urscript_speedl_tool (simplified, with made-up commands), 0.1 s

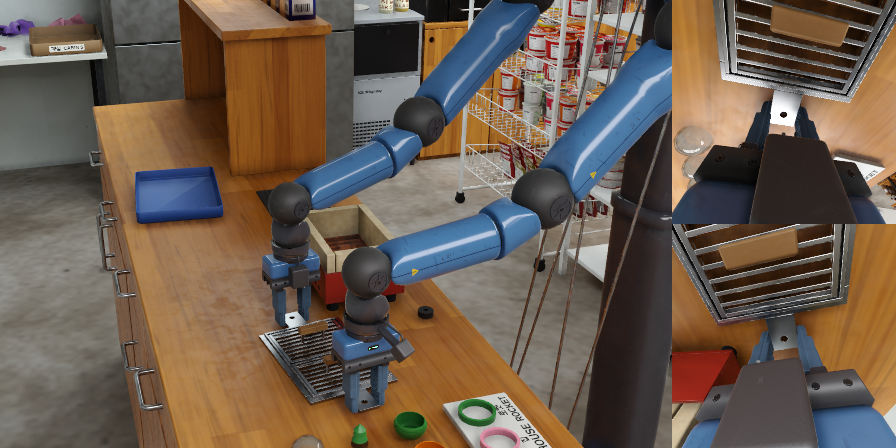R -81 827 1466, 0 100 0, -90 0 -43, 36. L 46 827 1199, 0 100 0, 90 0 43, 36. Base. Camera 839, 0 40 92, 100 0 0

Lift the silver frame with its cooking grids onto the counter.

right: speedl(in_tool([0.000, 0.000, 0.000, 0.00, 0.00, 0.00]), a=5)
right: rq_move(130)
left: speedl(in_tool([0.000, 0.000, 0.000, 0.00, 0.00, 0.00]), a=5)
left: rq_move(117)
set_base([0.000, 0.000, 0.00])
